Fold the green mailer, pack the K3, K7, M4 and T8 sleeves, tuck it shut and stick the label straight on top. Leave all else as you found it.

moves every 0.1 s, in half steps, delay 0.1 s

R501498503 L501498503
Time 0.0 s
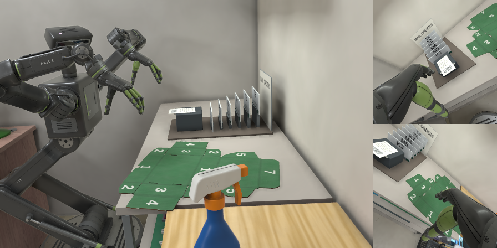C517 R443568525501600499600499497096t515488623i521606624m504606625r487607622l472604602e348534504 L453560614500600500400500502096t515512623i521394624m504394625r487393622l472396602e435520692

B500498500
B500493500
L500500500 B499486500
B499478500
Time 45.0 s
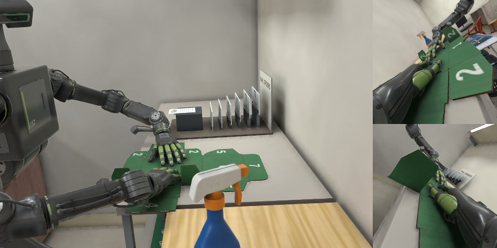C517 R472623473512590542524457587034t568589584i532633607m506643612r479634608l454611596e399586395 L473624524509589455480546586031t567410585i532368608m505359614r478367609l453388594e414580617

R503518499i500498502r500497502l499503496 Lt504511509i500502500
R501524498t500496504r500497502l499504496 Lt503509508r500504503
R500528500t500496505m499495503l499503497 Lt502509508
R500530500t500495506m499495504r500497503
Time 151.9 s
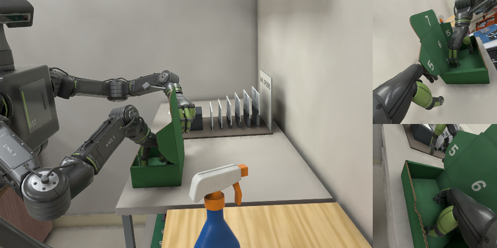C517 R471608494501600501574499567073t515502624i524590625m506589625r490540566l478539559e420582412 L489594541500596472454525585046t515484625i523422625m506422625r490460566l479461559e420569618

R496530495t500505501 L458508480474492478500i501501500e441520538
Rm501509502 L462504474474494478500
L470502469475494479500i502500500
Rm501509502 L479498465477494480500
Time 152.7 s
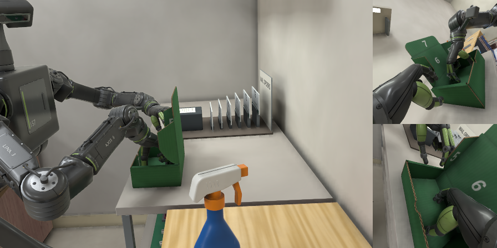C517 R471608494502600500574498567072t515503624i524590625m506590625r490540566l478539559e420582412 L477594529534575444460566564045t515484625i524424625m506423625r490460566l479461559e402578627

L502498489494500494500
L486498504i499500500m501497501
Rm500510501 L472494516m501496501
L462486522505504503500
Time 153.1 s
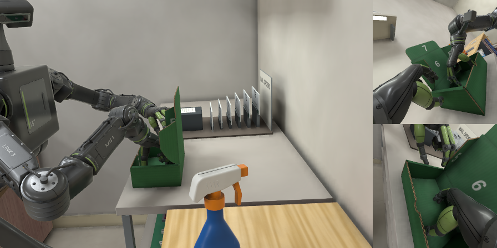C517 R471608494502600501574498567072t515503624i524590625m506590625r490540566l478539559e420582411 L475594529538571441462570560046t515484625i524422626m506424625r490460566l479461559e400581626

L457474519509510505500m500497500
L457462514513516505500
L462458510515518506500m500500499
L477472503510512506500m500501500
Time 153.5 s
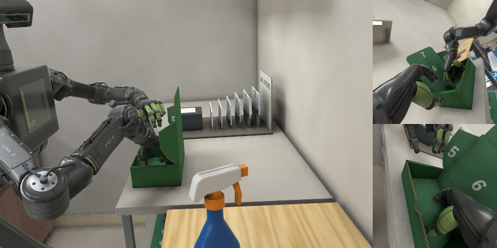C517 R471608494502600500574499567072t515504624i524590625m506591625r490540566l478539559e420582411 L465587532531576443465565568047t515484625i524422625m506420626r490460566l479461559e395574632

L494490499
Rt500503501 L503500499m500501500
hold
Rm501510501 L506494497t500494500i500505500m500505500
L517462487m500505500
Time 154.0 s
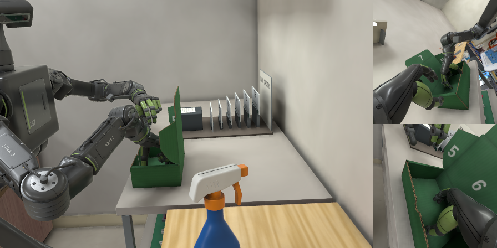C517 R471608494501600500574499567072t515504625i524590625m506591625r490540566l478539559e420582412 L463585533527579445466562571047t515484625i524422625m506422625r490460566l479461559e395571633

Rt500502500 L528428475t500494500i500505500m500505500e550480481
L534410469t500495500i500505500m500505500
L533408466t500496499i500502500m500502500
L533412466498496499500t501485496i499508498m500507498r500500498l500500499
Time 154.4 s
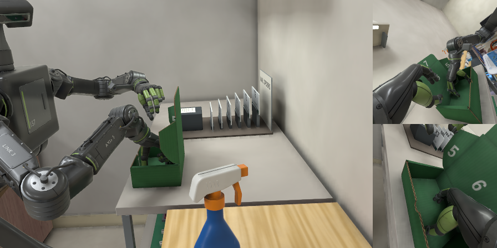C517 R471608494501600500574499567072t515503624i524590625m506591625r490540566l478539559e420582412 L468572529527579445466562571034t515477625i524429625m506428625r490460566l479461559e404568630

L533420463497488498500t500495498i500503499m500503499r499500500l501500500
L525442464496478495500t500489497i499506499m500506498r500500498l500500498
L519466467494470494500t499508502i500497501m500498501r500500501l500500501
L515482470492466493500t499508502
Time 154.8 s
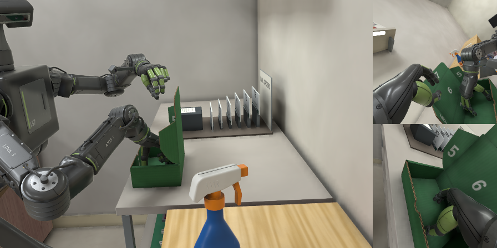C517 R471608494501600500574499567072t515503624i524590625m507591625r490540566l478539559e420582412 L474555521533577446461563567018t516467622i523435624m506434624r490460565l479461559e415563623

L514488471492466493500
L514490471491464492500
Rt499502501 L513490473491464492500
L513488473491464492500
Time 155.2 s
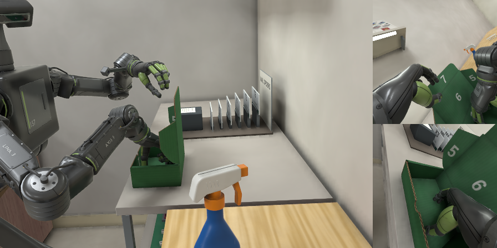C517 R471608494501600500574499567072t515503624i524590625m507591625r490540566l478539559e420582412 L477552515550573453450569553028t515475624i523431625m506431625r490460566l478461560e422567616

Rt499501500 L515488474492464493500
L518490473492466493500
Rt500502500i500498500m500501501 L520490473492468493500
Rt500507500i500496500m500497500r500500498l501500498 L535494479496476495500e527506446
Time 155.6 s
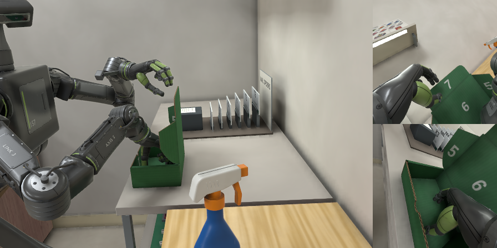C517 R471608494501600500574499567072t515503625i524590625m506591625r490540566l478539559e420582412 L480549510565567463442574534029t515475624i523431625m506431625r490460566l478461560e430574602

Rt500508500m500496500r500500497 L549498487498486496500e515498470
Rt500506500i500499500m500498500l501500497 L547514495
Rt500506501r500500497 L533530498
Rt500505501i500500501m500500501l500500498 L528542500
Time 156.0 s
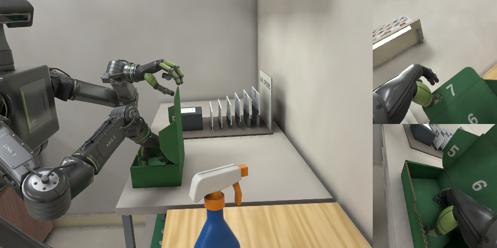C517 R471609494501600501574499567072t515502624i524588625m506589624r490540563l479539557e420582412 L489549507570564470441577525029t515475624i523431625m506431625r490460566l478461560e434576594

Rt500504501i500501501r500501498 L531544499499502497500
Rt500503500i500501500r500501500 L548540498498502496500
Rr500501501l500500501 L564532498497504494500
Rt500502500r499500502l500500502 L568538498496504491500i500504500e489520498
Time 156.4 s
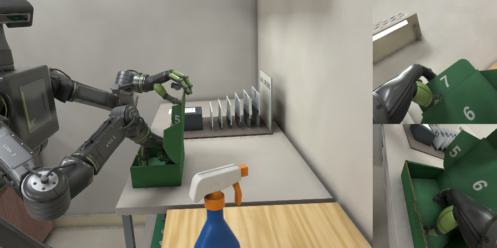C517 R471608494501600501574499567072t515503624i523589626m506590625r491541561l479540555e420582412 L496557507571563469443578525030t515475624i523428626m506431625r490460566l478461560e431581594

Ri500501500m500500501 L562550497494504487500t499495499i500505499m500502499e483532493
Rr500500502 L548562498493502484500t500490498i499511498m500505498r500500498l501500498
Rl500500501 L529572498493500484500t501485497i499518497m500508498r500500497
R495532497t500502500r500500501 L492576502492500482500t502479493i498528494m499512496l501500497
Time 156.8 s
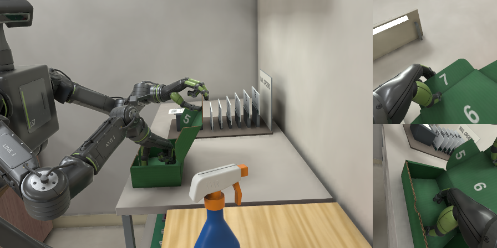C517 R471608494501600501574499567072t515502624i523589625m506590625r490541563l479540557e420582412 L508564506576554464451584522029t515470623i524420626m506433624r490460565l479461559e428587593

L464574507492500482500t502478491i498525495m499512496r500500497
L466546506494500487500t499516504i500503500m500496501r500500502l500500502
Rr500500501 Lt498525507m501492502r500499504l500500502
Rl501500501 Lt498524506i500495502m501493502
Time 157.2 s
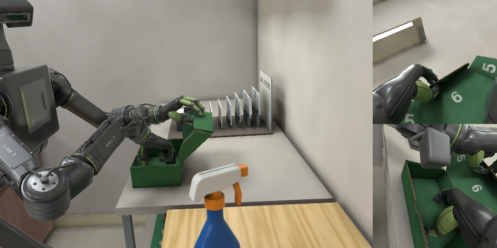C517 R471609494501600501574499567072t515502624i523589625m506590625r490541564l478539558e420582412 L504576506582542462462591518004t517455619i524435624m506436624r490460563l479461557e415603589

Lt499509502m501496501r500500502l500500501
L503500499500500500500t500501500
Li499504499m500501500
Li499505499
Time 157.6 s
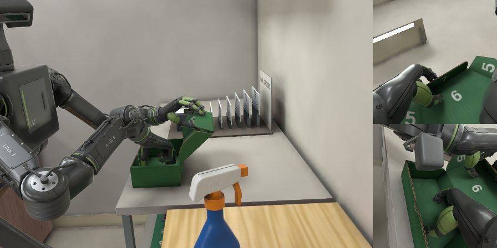C517 R471609494501600501574499567072t515502624i523589625m506590625r490541565l479539559e420582412 L504576507583542462462591518034t515476625i524427627m507428626r490460566l479461559e415604589

Li500506499m499503499
Li500506499
Li500507498m500503499r500500499
L502504501501500503500i500507498m500503499
L501506503i500507498m500503499
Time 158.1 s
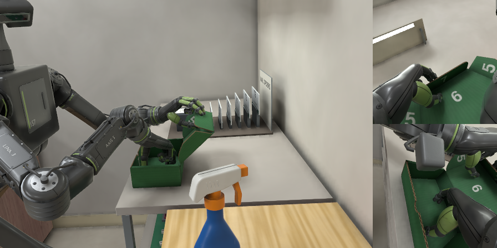C517 R471609494501600501574499567072t515502624i523589625m506590625r490541565l479539559e420582412 L504576506583541462463591518031t515475624i524429626m506430626r490460566l479461559e415604588

L501506503501500503500i499507499m500503499r499500500
Li499507499
L502504501501500503500
hold
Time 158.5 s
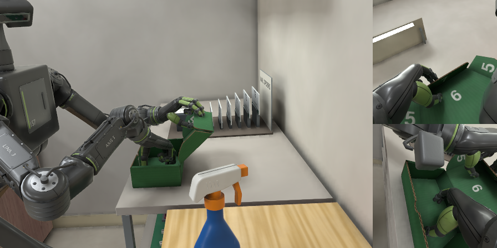C517 R471609494501600501574499567072t515502624i523589625m506590625r490541565l479539559e420582412 L504576506582542462462591518029t515475624i524431625m507431625r490460566l479461559e415604589

Li499506499r501500500
hold
L501502503t500508500i499498499m499494500
L492496507t500512500i499492499m499487500
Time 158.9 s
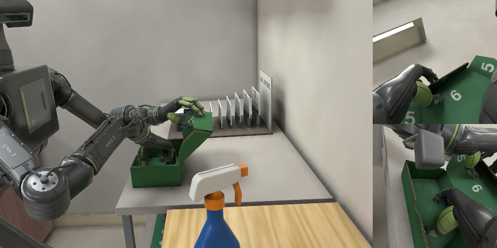C517 R471609494501600501574499567072t515502624i523589625m506590625r490541565l479539559e420582412 L504576506582543462461590518029t515475624i524431625m507432625r490460566l479461559e415603589

L482490511t500510500i499491499m499486500
L479486513i499493500m500493500
L476482514i500496500m501499500r499500501
L466474519m501502500
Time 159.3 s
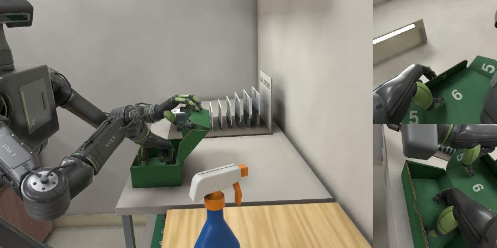C517 R471609494501600501574499567072t515502624i523589625m506590625r490541565l479539559e420582412 L500574508582543462461590518052t515486624i523420625m506418625r490460566l479461559e414603592

L454466524
L448462526i500502500
L448462526i500502500e494480538
L448462526i500503500e496476539
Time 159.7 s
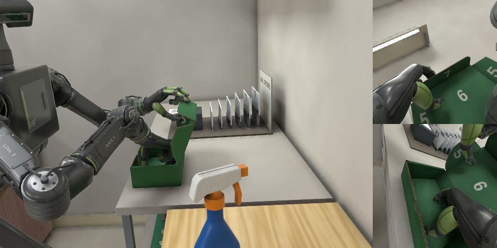C517 R471609494501600501574499567072t515502624i523589625m506590625r490541565l479539559e420582412 L492569512582543462461590518054t515487624i523417625m506419625r490460566l479461559e412600598

L450462527502502504500
L459466527506506513500
L469470526513510521500
L478478522515512525500
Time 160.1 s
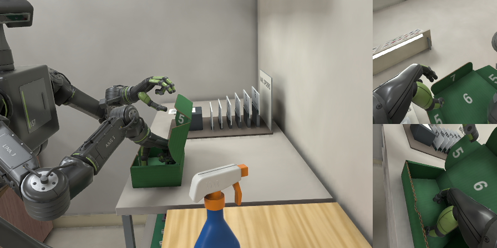C517 R471609494501600501574499567072t515502624i523589625m506590625r490541565l479539559e420582412 L480560518579547461457588520052t515487624i523420625m506420625r490460566l479461559e412593608

L484484521516512528500
L488486521516514528500
L490486517515512525500
L494492510509506517500
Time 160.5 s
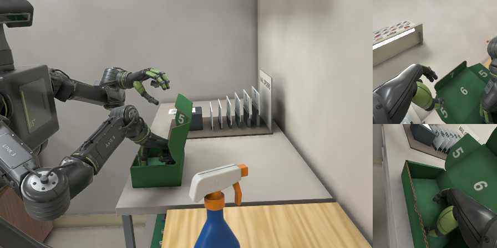C517 R471609494501600501574499567072t515502624i523589625m506590625r490541565l479539559e420582412 L475556523565566461444575534052t515487624i523420625m506420625r490460566l479461559e415576618

hold
hold
hold
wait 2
L505502499
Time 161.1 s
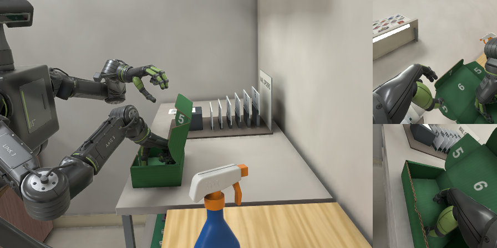C517 R471609494501600501574499567072t515502624i523589625m506590625r490541565l479539559e420582412 L474555525559572462440570538052t515487624i523420625m506420625r490460566l479461559e416571620

hold
L505502499
hold
hold
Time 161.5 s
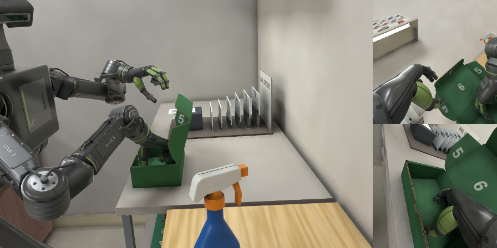C517 R471609494501600501574499567072t515502624i523589625m506590625r490541565l479539559e420582412 L474556525559572462440570538052t515487624i523420625m506420625r490460566l479461559e416571620

Rm500501501 L519496534502492508500t500495500i501504500m500504500
Rt500501501i500502500 L539492569504484516500t500488500i501512500m500512500
Rt500500501i500503500m500502501r500499501 L546488584506482517500t500488500m500512500
Rl500500501 L546490584507480520500t500490500i500511500m500512500
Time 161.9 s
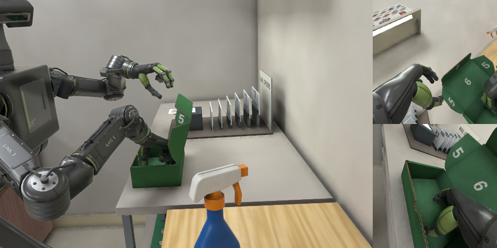C517 R471608494501600501574499567072t515502624i523589625m506590625r490541565l479539559e420582412 L479555534556577468432564535037t515479624i524428625m507428625r490460566l479461559e414568623

Rt500499500i501504500 L547490583507480520500t500491500m500505500
R496526495m501503501 L546490580506480517500t500497500m500505500
R496500495i501505500m501504501 L546490580506480517500t500497500i500504500m500503500e489468515
R496468495i501505500 L547492583507478520500t500497499i499501500m500502499r500500499e498470508
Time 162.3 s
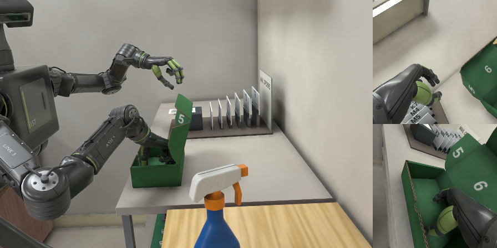C517 R471608494500600500574499567073t515502624i523590626m506591625r490540566l479539560e420582412 L488553553548585479419553526019t515471624i524436625m506436625r490460566l479461559e410561628

R495432497 L546490584507478520500t501485495i499506498m499507497r500500498l500500498
R490410494i500499500m500499500 L542488582508480518500t500495499i499502500m500503500r500500499l501500500
R481406482504496498500 L541486581506480517500t501488496i499506498m500506498r500499498l500500498
R475416467508494493500 L541488581506480517500t499507503i501498502m500497502r500500501l500500501
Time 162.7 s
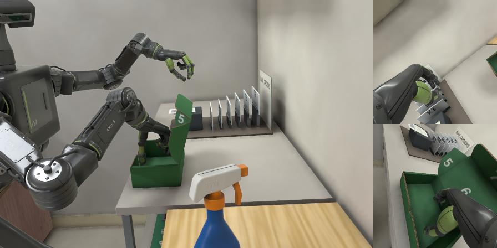C517 R470594493500600500574500567077t515501624i524593625m507593626r490540566l479539560e424577412 L498552572537592490409539515006t515462622i523440624m506441624r490460565l479461559e411555629

R473438447515490486500 L543490581508480518500i501497501
R469460434520486482500 L540490574507482516500
R466472423523484481500 L523492544504488509500i500499500
R465474420523486481500 L505494515
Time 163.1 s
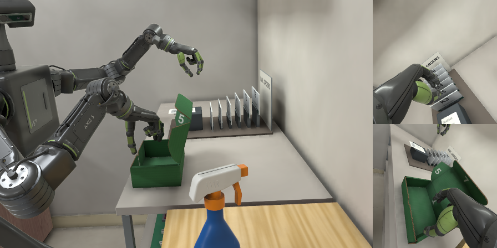C517 R464582481510599512567484572076t515501624i524592625m507592626r490540566l479539560e415573400 L506551589526597497404526504014t515467624i524438625m506439625r490460566l478461559e415551626

R469476413520494482500 L497498501
R478478406515502486500
R484482403509508492500
R489484403505514496500
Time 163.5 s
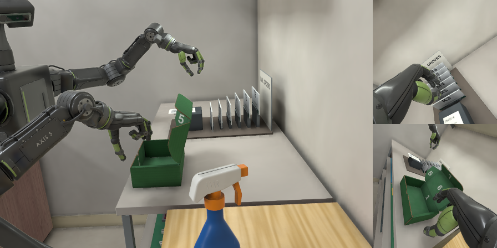C517 R459577462522594525562467571076t515501624i524592625m507592626r490540566l479539560e390569382 L506550590526597498403526503014t515468625i524438625m506439625r490460566l478461559e415551625

R492484403504518498500
R490484402504518498500
R489484403504518498500
R492484410502516497500e424380507
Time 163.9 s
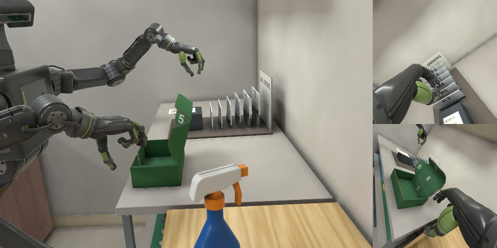C517 R458574441527593525569463562076t515501624i524592625m507592626r490540566l479539560e368549374 L506550590526597498403526503014t515468625i524438625m506439625r490460566l478461559e416551625

R495488441502512497500e456444509
R497494477e482486503
hold
R499500502
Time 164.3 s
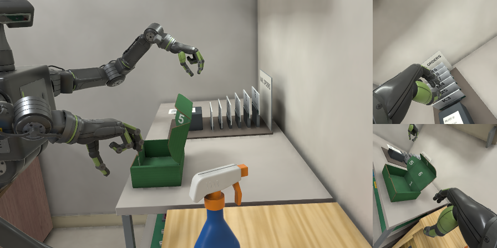C517 R457572431531592525572461557076t515501624i524592625m507592626r490540566l479539560e357533375 L506550590526597498403526503014t515468625i524438625m506439625r490460566l478461559e416551625

hold
hold
L496496502
R498498503 L496496502
R497500505 L496496502
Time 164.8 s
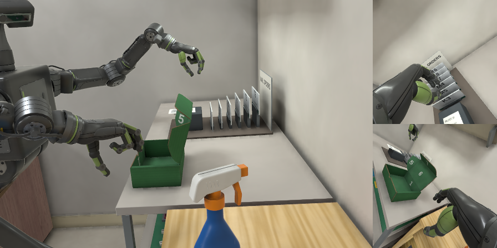C517 R457572431530592525572461557076t515501624i524592625m507592626r490540566l479539560e357533375 L506550590526597498403526503014t515468625i524438625m506439625r490460566l478461559e416551625

hold
hold
L497498501
B503505500
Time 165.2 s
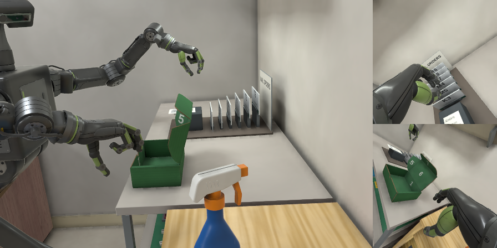C517 R457573432530592525572461557076t515501624i524592625m507592626r490540566l479539560e358533375 L506550590526597498403526503014t515468625i524438625m506439625r490460566l478461559e415551626

B509516500
B515529500
R506496510 B519535500
L505506515499500502500 B518533500
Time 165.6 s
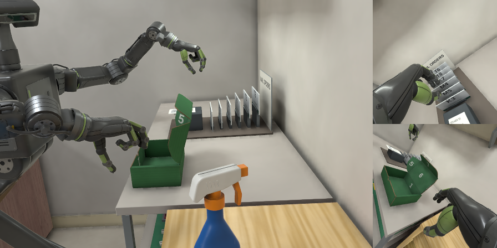C517 R461573439530592525572461557076t515501624i524592625m507592626r490540566l479539560e361533381 L509549597526597499404526503014t515468625i524438625m506439625r490460566l478461559e419551632

L502500501 B512521500
hold
hold
hold
